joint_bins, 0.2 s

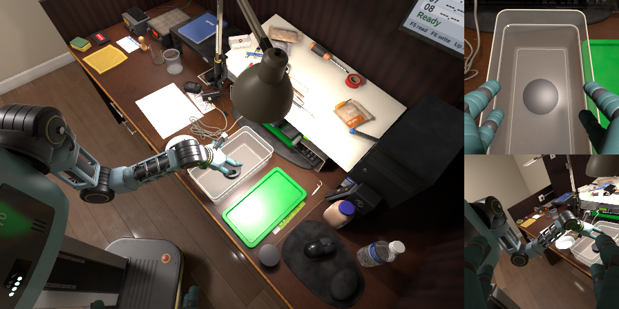R joints 36 29 -12 111 120 -89 69, 381 -63 473, -28 94 -19, 91 20 -38, 112, tips 19 -66 131, 19 66 131, -19 66 131, -19 -66 131. L joints -3 -3 12 119 -21 -83 119, 458 385 142, 42 43 -80, 71 -71 0, 89, tips 19 53 131, 19 -52 131, -19 -52 131, -19 52 131. Torso joints 752. Camera 507 -47 900, -4 51 -86, 100 6 -1

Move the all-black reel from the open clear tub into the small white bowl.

128 128 128 128 128 128 128 255 128 128 128 128 128 128 128 128 128 128 128 128 128 130 133 105 131 150 132 203 128 128 128 128 128 128 128 128 128 128 128 128 128
